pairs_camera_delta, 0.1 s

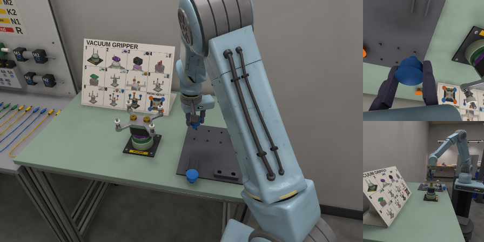R 29 3 815, -1 78 63, -95 19 -25, 38. Base. Camera 651, 2 -78 -62

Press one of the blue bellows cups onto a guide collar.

position x=-39 y=-30 z=+5 rotation rx=+0.0 ry=-0.1 rz=+0.0 grip=-8 | base forward=+0 left=+0 turn_left=+0.0
